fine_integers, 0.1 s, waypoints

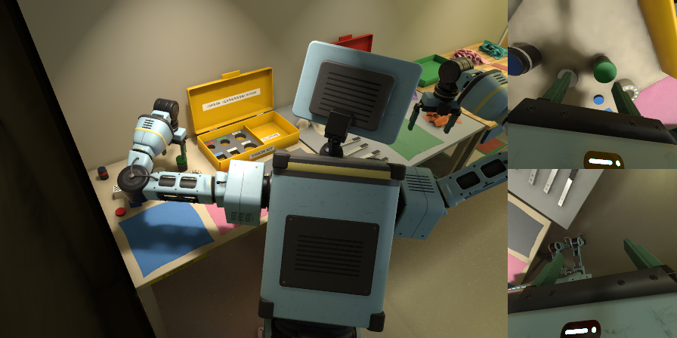R 359 -346 1111, 0 0 -100, 0 -100 0, 110. L 359 566 886, 0 -1 -100, -18 -98 1, 76. Base. Camera -641 172 1742, 74 5 -67, 10 -99 4
35913,-34555,111133,-31414,-5,-25,11000,35874,56620,88588,31219,-2853,-1,7569,0,0,0

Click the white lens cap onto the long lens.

35908,-34554,111098,-31416,-5,-16,11000,34834,59593,88537,31193,-3255,-7,7569,28,-18,-6
